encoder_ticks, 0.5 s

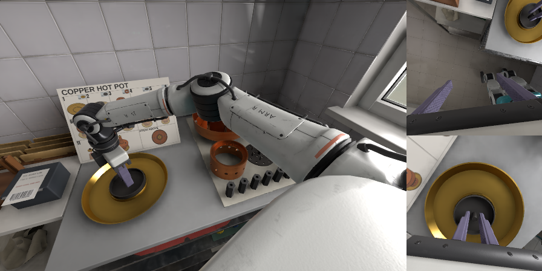R joints 92 8 -106 61 -81 77 -47, 556 -50 895, 0 -1 -100, -99 -16 0, 26. L joints -12 125 34 121 -52 87 -136, 331 290 1129, 0 0 -100, 0 -100 0, 128. Torso joints 388. Base. Head -40 40. Camera 136 -54 1367, 59 -49 -64, -64 -77 0
3093,2142,841,2745,1129,2928,1511,26,1909,3470,2435,3426,1461,3036,505,128,388,0,0,2048,1598,2502

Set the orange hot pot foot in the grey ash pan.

3109,2144,848,2752,1136,2945,1513,26,1910,3469,2436,3426,1461,3036,505,128,388,0,0,2048,1598,2502
